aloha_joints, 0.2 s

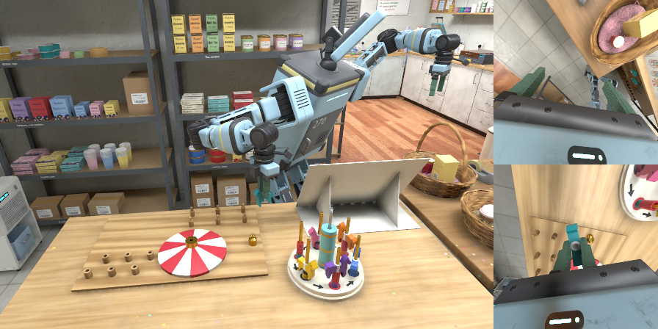R joints -42 54 75 133 -97 104 -66, 200 -529 173, -1 0 -100, 96 -28 -1, 18. L joints 8 124 25 102 123 -89 24, 422 418 380, 0 0 -100, 0 -100 0, 110. Torso joints 437. Base. Camera 808 -1224 727, -63 64 -44, 72 69 -2
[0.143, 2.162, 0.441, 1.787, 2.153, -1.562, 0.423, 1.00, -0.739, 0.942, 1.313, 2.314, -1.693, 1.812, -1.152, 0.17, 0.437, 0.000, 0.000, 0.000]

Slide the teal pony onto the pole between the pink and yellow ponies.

[0.143, 2.161, 0.441, 1.787, 2.153, -1.562, 0.423, 1.00, -0.706, 1.103, 1.302, 2.202, -1.650, 1.815, -1.250, 0.00, 0.437, 0.000, 0.000, 0.000]
